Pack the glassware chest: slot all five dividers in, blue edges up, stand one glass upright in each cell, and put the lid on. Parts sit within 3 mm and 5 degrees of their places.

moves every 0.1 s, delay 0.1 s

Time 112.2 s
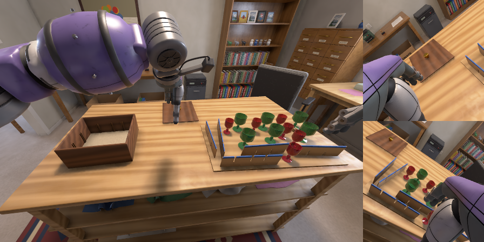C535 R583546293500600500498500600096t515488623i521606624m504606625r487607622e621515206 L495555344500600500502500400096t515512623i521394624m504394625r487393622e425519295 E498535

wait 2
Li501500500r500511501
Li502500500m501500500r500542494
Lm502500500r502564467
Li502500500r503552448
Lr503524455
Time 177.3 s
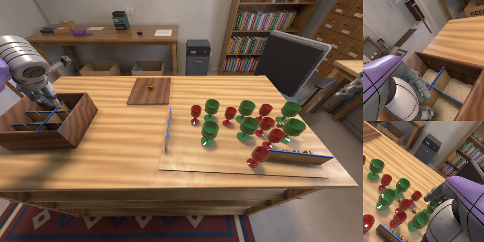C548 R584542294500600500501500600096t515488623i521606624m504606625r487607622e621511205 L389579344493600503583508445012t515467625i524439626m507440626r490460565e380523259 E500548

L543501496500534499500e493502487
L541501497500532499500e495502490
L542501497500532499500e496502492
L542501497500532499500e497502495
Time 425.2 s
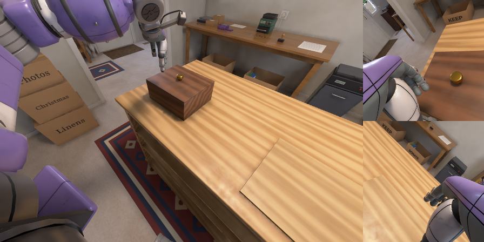C548 R604542242500600500551500586096t515488623i521606624m504606625r487607622e591512148 L478557372500600501495501400046t515484625i524423626m507422625r490460566e406521312 E530548

L468493461499528500500
L477495471499520500500
L485497482499513500500
L493499491499507500500
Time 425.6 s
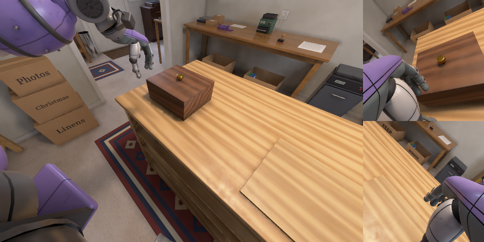C548 R604542242500600500551500586096t515488623i521606624m504606625r487607622e591512148 L466554358500600501461501408046t515484625i524423626m507422625r490460566e392526299 E530548

hold
hold
hold
hold
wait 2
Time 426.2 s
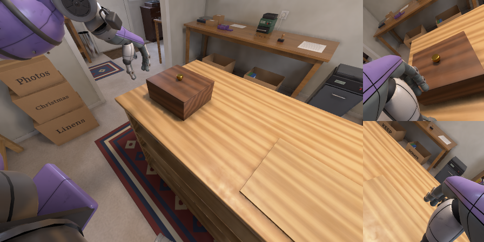C548 R604542242500600500551500586096t515488623i521606624m504606625r487607622e591512148 L465554356500600500457500409046t515484625i524423626m507422625r490460566e391527298 E530548

L500501500
hold
hold
hold
hold
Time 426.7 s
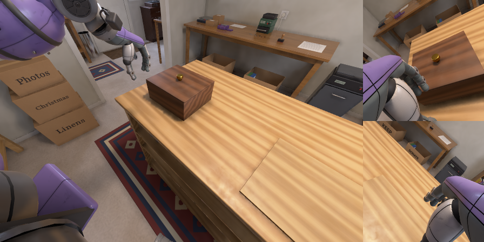C548 R604542242500600500551500586096t515488623i521606624m504606625r487607622e591512148 L465554356500600500457500409046t515484625i524423626m507422625r490460566e391527298 E530548

hold
hold
hold
hold
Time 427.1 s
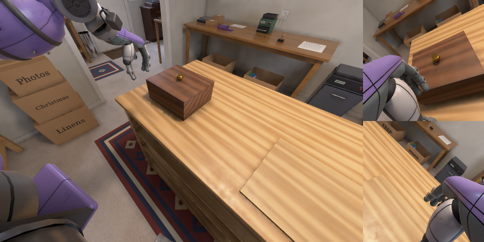C548 R604542242500600500551500586096t515488623i521606624m504606625r487607622e591512148 L465554356500600500458500409046t515484625i524423626m507422625r490460566e391527298 E530548

done
